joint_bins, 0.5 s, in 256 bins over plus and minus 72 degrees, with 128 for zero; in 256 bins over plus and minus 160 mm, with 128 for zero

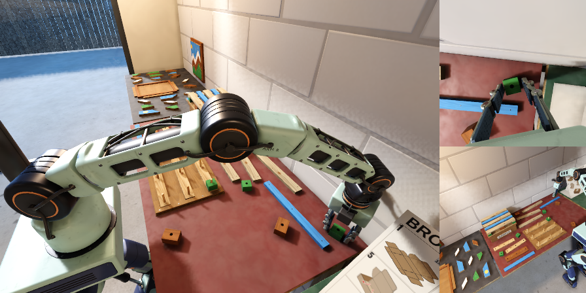R joints 22 66 6 54 2 53 -42, 702 -193 28, 16 7 -98, 37 -93 -1, 48. Torso joints 353. Base. Camera 219 -402 630, 31 75 -59, 92 -39 -1

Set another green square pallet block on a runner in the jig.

128 128 128 128 128 128 128 1 128 128 128 128
